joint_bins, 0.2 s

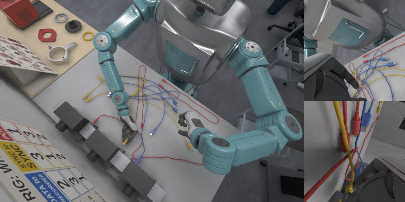R joints 84 20 -99 79 13 -9 -10, 660 41 38, 86 21 -46, -24 97 -2, 0, tips 19 37 124, 16 58 126, 7 45 63. L joints 105 49 -73 88 131 -99 -101, 486 208 252, 18 -25 -95, 81 58 0, 12, tips 15 -28 124, 15 -66 126, 6 -43 74. Torso joints 193. Base. Camera 659 174 809, -31 -20 -93, -62 78 4

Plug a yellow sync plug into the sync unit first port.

124 126 134 127 125 120 128 0 127 128 128 128 127 128 128 128 128 128 128 128 128 128 128 128 32 128 128 128 128 128 128 128 128 128 128 128 128 128
